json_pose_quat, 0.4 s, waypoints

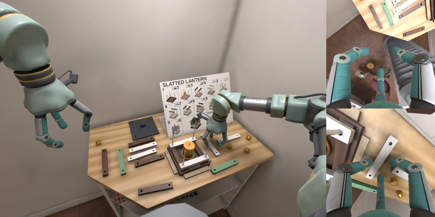R 453 -429 39, -1 0 -100, -2 -100 0, 45, tips 0 -30 146, 26 15 146, -26 15 147. L 451 108 316, 0 0 -100, 0 -100 0, 63, tips 0 40 147, 35 -20 147, -34 -20 147. Base. Camera 107 -33 603, 74 -29 -61, -36 -93 0
{"right": {"position": [0.453, -0.429, 0.039], "rotation": [0.002, 1.000, -0.009, -0.003], "gripper": 0.045, "thumb": [0.000, -0.030, 0.146], "index": [0.026, 0.015, 0.146], "middle": [-0.026, 0.015, 0.147]}, "left": {"position": [0.451, 0.108, 0.316], "rotation": [0.000, -1.000, -0.001, 0.001], "gripper": 0.063, "thumb": [0.000, 0.040, 0.147], "index": [0.035, -0.020, 0.147], "middle": [-0.034, -0.020, 0.147]}, "base": [0.000, 0.000, 0.000]}

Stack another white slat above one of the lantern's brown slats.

{"right": {"position": [0.453, -0.430, 0.016], "rotation": [0.002, 1.000, -0.009, -0.002], "thumb": [0.000, -0.031, 0.146], "index": [0.027, 0.015, 0.147], "middle": [-0.027, 0.015, 0.147]}, "left": {"gripper": 0.064, "thumb": [0.000, 0.041, 0.147], "middle": [-0.035, -0.020, 0.147]}}
